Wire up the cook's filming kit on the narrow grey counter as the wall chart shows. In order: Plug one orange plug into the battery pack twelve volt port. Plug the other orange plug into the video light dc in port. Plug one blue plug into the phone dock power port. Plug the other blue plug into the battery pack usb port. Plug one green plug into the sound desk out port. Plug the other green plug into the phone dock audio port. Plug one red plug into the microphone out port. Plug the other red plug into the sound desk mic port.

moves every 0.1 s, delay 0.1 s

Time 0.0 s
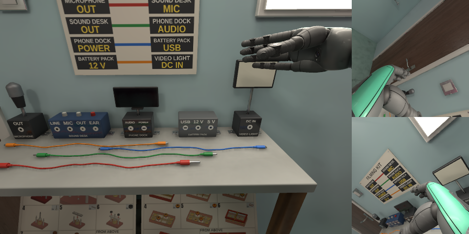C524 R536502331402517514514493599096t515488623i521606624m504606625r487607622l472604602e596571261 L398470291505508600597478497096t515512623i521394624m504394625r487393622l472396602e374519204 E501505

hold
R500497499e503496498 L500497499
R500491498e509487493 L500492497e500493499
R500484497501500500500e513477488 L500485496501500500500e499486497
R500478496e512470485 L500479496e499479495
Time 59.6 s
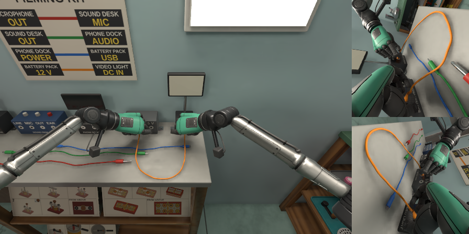C539 R507614365496583556400494501006t517531607i518562608m507543574r490540566l478539559e587575276 L466614365505583556400506501006t518468607i518437608m506457574r490459565l478461560e400574267 E500534

R510477487499503500500 L501477487499496500500
R524477477498509501500 L502478479498490499500e482490489
R534480471498514502500 L503482474497486498500
R539485470497517502500 L504486473497483497500
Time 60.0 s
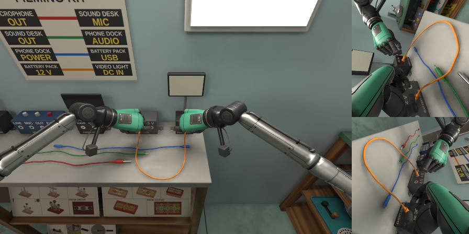C539 R512606359498583555400494507006t517531607i518562608m507543574r490540566l479539560e594573273 L466606360502583555400506494006t518468607i518437608m506457574r490460566l478461560e395571264 E500534

R539489476496518503500 L505490478497481497500
R538494483496519503500 L506495484497481498500
R536497490496519502500 L506497491497481498500
R533498495496519502500 L506498495496481497500
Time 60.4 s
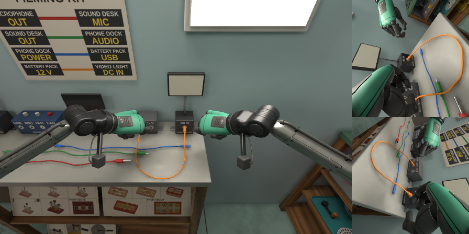C539 R529601349509586551406490532006t517531607i518562608m507543574r490540566l479539560e608570261 L467601350491586551406509468006t518468607i518437608m506457574r490460566l478461560e391570259 E500534

R531499499497519502500 L505499498496481497500
R530500501497518502500 L505500500497481498500
R530500502497518503500 L505500501497481498500
R530501502497519503500 L505500501497481497500
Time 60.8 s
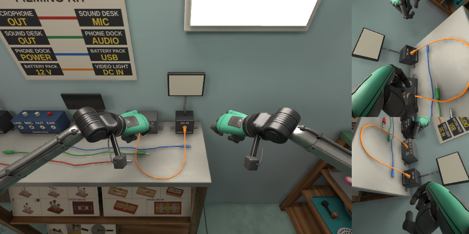C539 R543600348519589542419490557006t517531607i518562608m507543574r490540566l479539560e613568254 L469601349482589542419511443006t518468607i518437608m506457574r490460566l478461560e395575260 E500534

R530501503497519502500 L505500502497481497500
R530501503496519502500e505495496 L505500502497482498500
R530501503496518502500 L505501503497482498500
R531500503497518502500 L505501503497481498500
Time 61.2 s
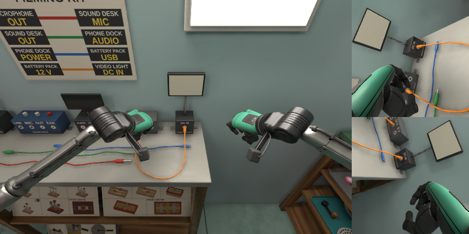C539 R557601348525592531439490578006t517531607i518562608m507543574r490540566l479539560e615567251 L471601349476592532438511422006t518468607i518437608m506457574r490460566l478461560e403580264 E500534

R531500503497519502500 L505501503497481498500
R531501503497519502500 L504500502497481498500
R530501503497519502500 L504501503497482498500
R531501503497518502500 L504501503497482498500
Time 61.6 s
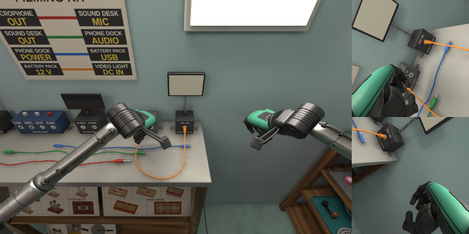C539 R570601349529594520463492592006t517531607i518562608m507543574r490540566l479539560e616565250 L473602350472594520463508408006t518468607i518437608m506457574r490460566l478461560e412583268 E500534

R530500503497518502500 L504500503497482498500
R529500502497518502500 L504500502497482498500
R524500502497515502500 L503500502497485498500
R517500502498510501500 L502500502498490499500
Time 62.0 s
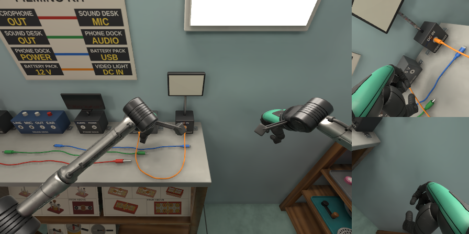C539 R583602350529596507489496599006t517531607i518562608m507543574r490540566l479539560e616565250 L474602351472596507489504401006t518468607i518437608m506457574r490460566l478461560e421584273 E500534

R509500501499505501500 L501500501499494500500
R503500500500502500500
hold
hold
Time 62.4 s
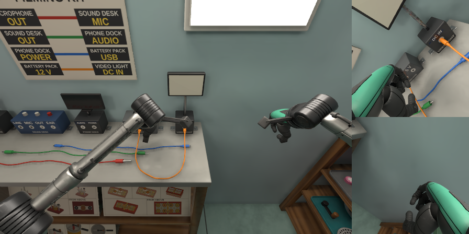C539 R588602350528596503499498600006t517531607i518562608m507543574r490540566l479539560e616565251 L475602351472596502500502400006t518468607i518437608m506457574r490460566l478461560e425584274 E500534

hold
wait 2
L500500501
R500500501
hold
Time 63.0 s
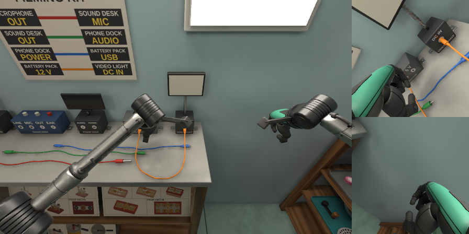C539 R588602351528596503499497600006t517531607i518562608m507543574r490540566l479539560e616565251 L475603351472596502500502400006t518468607i518437608m506457574r490460566l478461560e425584274 E500534

hold
hold
B500502500
B500509500
B500519500
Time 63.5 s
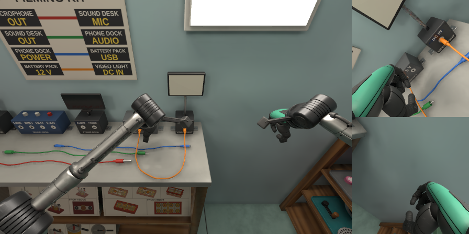C539 R588603351528596503499497600006t517531607i518562608m507543574r490540566l479539560e616565251 L475602351472596502500502400006t518468607i518437608m506457574r490460566l478461560e425584274 E500534

L497500500500500499500 B500529500
B500538500
B500545500
B500552499
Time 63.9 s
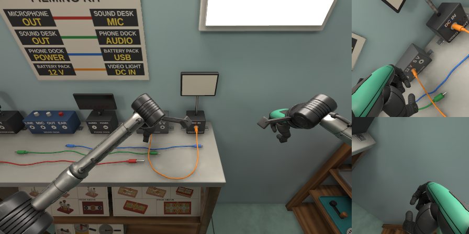C539 R588602351528596503499497600006t517531607i518562608m507543574r490540566l479539560e618565251 L475602351472596502500502400006t518468607i518437608m506457574r490460566l478461560e427584274 E500534

L499500500 B500557499
B500561500
B500563500
B500564500
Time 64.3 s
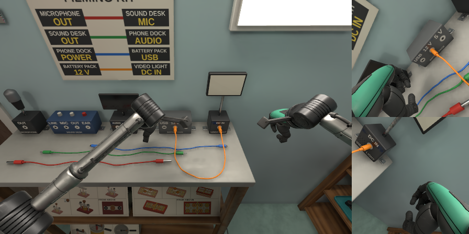C539 R588602351528596503499497600006t517531607i518562608m507543574r490540566l479539560e619565251 L475603351472596502500502400006t518468607i518437608m506457574r490460566l478461560e428584274 E500534

B500563500
B501559500
B501554499
R502500500 B500548500
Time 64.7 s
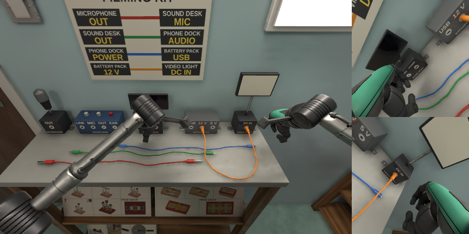C539 R588602351528596503499497600006t517531607i518562608m507543574r490540566l479539560e619565251 L475603351473596502500502400006t518468607i518437608m506457574r490460566l478461560e429584274 E500534

B500541500
B500533500
B500524500
B500513500
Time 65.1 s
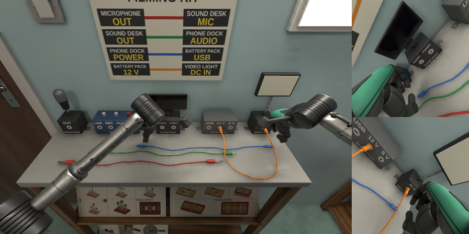C539 R588602351528596503499497600006t517531607i518562608m507543574r490540566l479539560e618565251 L475603351473596502500502400006t518468607i518437608m506457574r490460566l478461560e427584274 E500534

hold
hold
hold
hold
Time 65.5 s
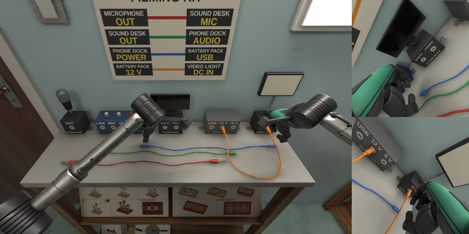C539 R588602351528596503499497600006t517531607i518562608m507543574r490540566l479539560e615565251 L475603351472596502499502400006t518468607i518437608m506457574r490460566l478461560e425584274 E500534

hold
hold
hold
hold
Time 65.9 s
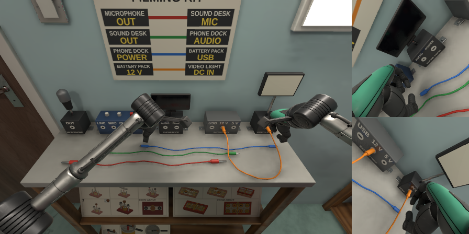C539 R588602351528596503499497600006t517531607i518562608m507543574r490540566l479539560e616565251 L475603351473596502500502400006t518468607i518437608m506457574r490460566l478461560e425584274 E500534

L500504503500501500500
L499510506500503500500
L498517507500505500500
L498521506500505500500
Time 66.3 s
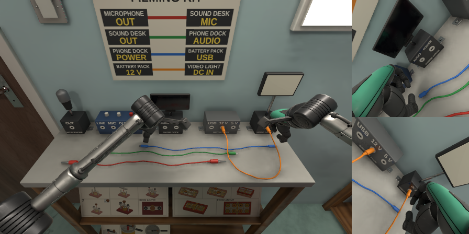C539 R588602351528596503499497600006t517531607i518562608m507543574r490540566l479539560e616565251 L475605353472596503497502400006t518468607i518437608m506457574r490460566l478461560e425584274 E500534

L500519504500504500500
L500515501501504500500
L500508500
hold
